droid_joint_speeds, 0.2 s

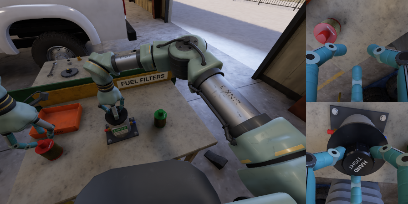R joints 101 -6 -106 74 -102 91 -28, 489 114 164, 0 0 -100, -21 -98 0, 40, tips 0 -27 145, 25 16 146, -25 12 145. L joints 98 72 -86 127 -123 121 -75, 365 345 223, 0 0 -100, 0 -100 0, 38, tips 0 27 147, 24 -14 146, -24 -14 146. Torso joints 393. Base. Camera 107 -8 609, 69 -10 -72, -15 -99 0

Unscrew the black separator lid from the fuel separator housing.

[0.06, -0.02, -0.09, 0.00, 0.13, -0.09, -2.04, 0.82, 0.000, 0.000, 0.000, 0.000, 0.000, 0.000, 0.000, 0.000, 0.000, 0.00, 0.00, 0.00, -0.01, 0.00, 0.00, 0.00, 0.73, 0.000, 0.000, 0.000, 0.000, 0.000, 0.000, 0.000, 0.000, 0.000, 0.000, 0.000, 0.000, 0.00]
